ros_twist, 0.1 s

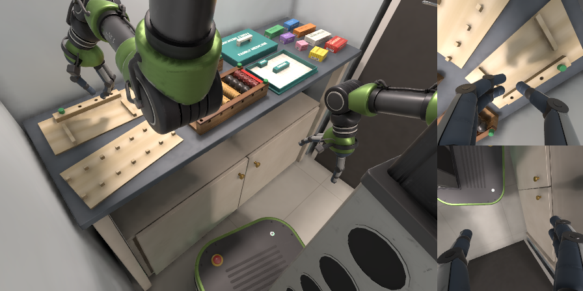R 176 -211 725, 21 2 -98, 97 10 21, 126, tips 0 -75 146, 12 74 147, -12 74 147. L 535 350 895, 0 -1 -100, 49 87 -1, 17, tips 0 19 144, 12 -15 146, -12 -16 146. Base. Camera -121 314 1350, 57 -31 -76, -43 -90 5

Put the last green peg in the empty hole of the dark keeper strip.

right_twist: {linear: {x: 0.000, y: 0.000, z: 0.000}, angular: {x: 0.00, y: 0.00, z: 0.00}}
right_gripper: {position: 0.126}
right_thumb: {thumb_x: 0.000, thumb_y: 0.000, thumb_z: 0.000}
right_index: {index_x: 0.000, index_y: 0.000, index_z: 0.000}
right_middle: {middle_x: 0.000, middle_y: 0.000, middle_z: 0.000}
left_twist: {linear: {x: 0.075, y: 0.222, z: -0.002}, angular: {x: 0.00, y: 0.00, z: 0.00}}
left_gripper: {position: 0.006}
left_thumb: {thumb_x: 0.000, thumb_y: 0.021, thumb_z: 0.010}
left_index: {index_x: 0.000, index_y: -0.015, index_z: 0.009}
left_middle: {middle_x: 0.000, middle_y: -0.019, middle_z: 0.010}
cmd_vel: {linear: {x: 0.000, y: 0.000}, angular: {z: 0.00}}
